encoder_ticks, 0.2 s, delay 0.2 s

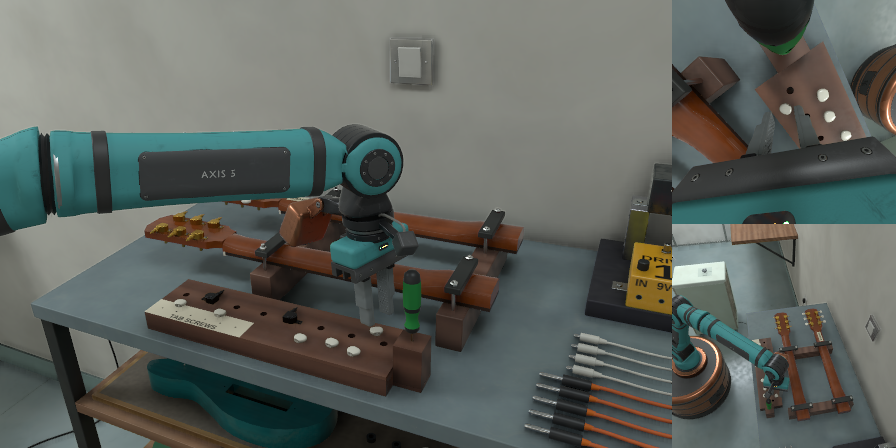R joints 45 21 76 -4 81 -111, 628 -587 69, -3 -8 -100, -92 40 0, 29. Base. Camera -72 -845 555, 83 37 -42, 39 -92 -4
2558,2286,2915,1997,2966,787,29,0,0,2048

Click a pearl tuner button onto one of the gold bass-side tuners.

2564,2293,2897,2019,2996,987,29,0,0,2048
